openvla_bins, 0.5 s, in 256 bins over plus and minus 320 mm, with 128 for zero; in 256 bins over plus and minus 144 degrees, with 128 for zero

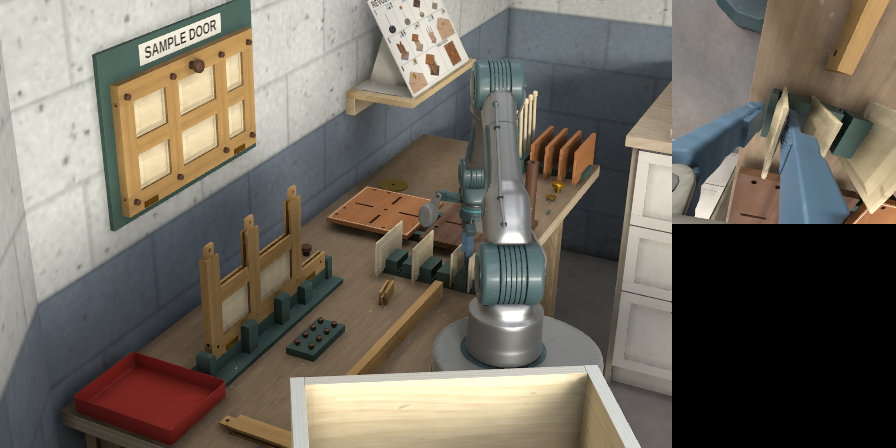R 338 101 2666, 1 90 43, -88 -20 43, 24. Base. Camera 1310, 0 -90 -43

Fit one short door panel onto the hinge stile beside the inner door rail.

128 128 128 128 128 128 0 128 128 128
